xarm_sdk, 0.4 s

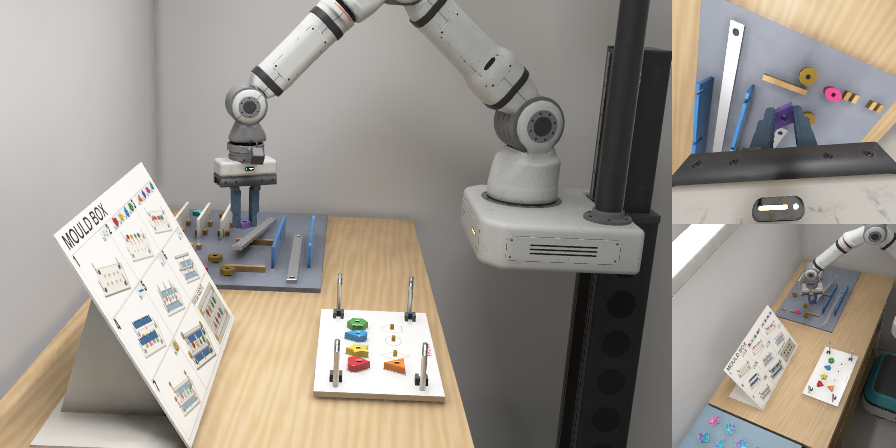R 620 163 108, 1 -1 -100, 90 43 0, 21. Base. Camera 431 1720 537, 1 -96 -27, -100 -2 4
arm.set_servo_cartesian([620.1, 163.2, 108.2, 179.9, 0.4, 115.8])
arm.set_gripper_position(166)
base.move(0.0, 0.0, 0.0)

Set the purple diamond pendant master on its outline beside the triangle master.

arm.set_servo_cartesian([558.7, 250.0, 109.0, 179.9, 0.1, 139.9])
arm.set_gripper_position(0)
base.move(0.2, 0.0, 0.0)
